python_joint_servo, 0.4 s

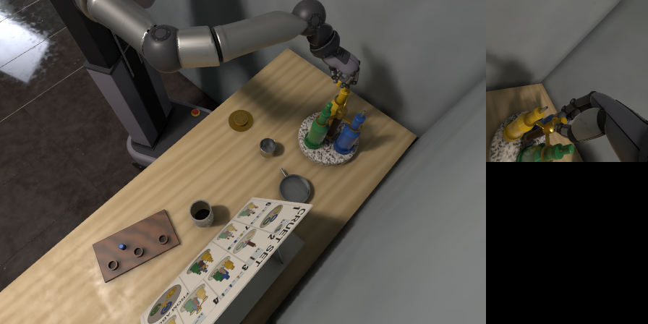R joints 91 32 93 70 61 62 -130, 683 -119 247, 8 4 -100, 99 -9 8, 5, tips 13 30 104, 20 48 105, 5 48 105, -8 36 46. Torso joints 835. Base. Camera 614 -680 873, -13 40 -91, 95 32 0
arm.servo_j([1.596, 0.567, 1.618, 1.222, 1.073, 1.086, -2.269])
arm.gripper.move(0.005)
arm.move_thumb(0.013, 0.030, 0.104)
arm.move_index(0.020, 0.048, 0.105)
arm.move_middle(0.005, 0.048, 0.105)
arm.move_ring(-0.008, 0.036, 0.046)
torso.move(0.835)
base.move(0.000, 0.000, 0.000)

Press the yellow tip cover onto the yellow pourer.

arm.servo_j([1.561, 0.412, 1.642, 0.972, 1.126, 0.988, -2.447])
arm.gripper.move(0.000)
arm.move_thumb(0.014, 0.044, 0.100)
arm.move_index(0.019, 0.043, 0.103)
arm.move_middle(0.005, 0.042, 0.102)
torso.move(0.837)
